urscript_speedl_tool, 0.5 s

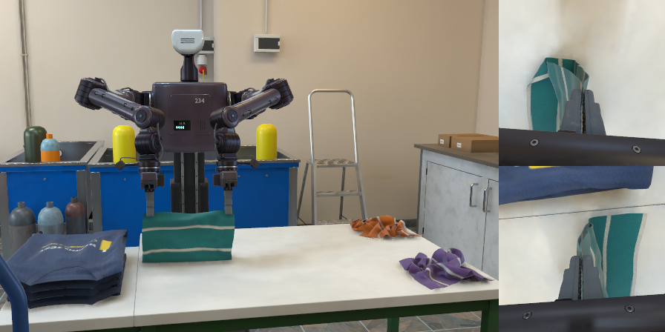R -296 389 1542, 3 98 -17, -15 18 97, 2. L -63 391 1579, 2 98 -17, 15 -18 -97, 2. Base. Camera 1349, 0 16 99, 100 0 0

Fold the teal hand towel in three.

speedl(in_tool([0.001, -0.012, -0.045, 0.00, 0.00, 0.00]), a=5) # right
rq_move(255) # right
speedl(in_tool([0.001, 0.010, -0.048, 0.00, 0.00, 0.00]), a=5) # left
rq_move(255) # left
set_base([0.000, 0.000, 0.000])
